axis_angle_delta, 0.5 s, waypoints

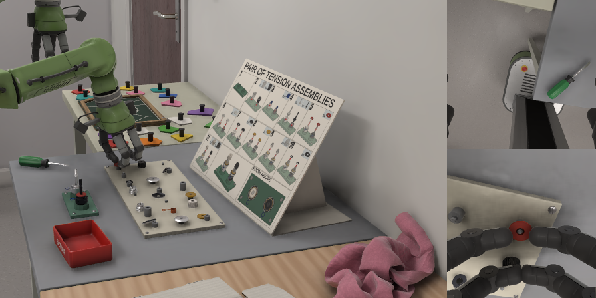R 510 7 21, 23 7 -97, -31 95 0, 12, tips 18 -14 131, 18 14 131, -18 6 131, -18 -6 131. L 369 198 201, -1 0 -100, 20 -98 0, 126, tips 18 74 147, 18 -74 147, -18 -74 147, -18 74 147. Base. Camera 261 -1535 587, 28 90 -32, 96 -29 2

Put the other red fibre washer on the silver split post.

right position: -3.5 -4.3 4.0; rotation: 0.01 0.00 1.00 3.4; gripper: 0.0; thumb: 0.0 0.3 -0.2; index: 0.0 -0.5 -0.3; middle: 0.0 -0.4 -0.3; ring: 0.0 0.4 -0.3
left position: 0.0 0.0 0.0
base: 0.0 0.0 0.0
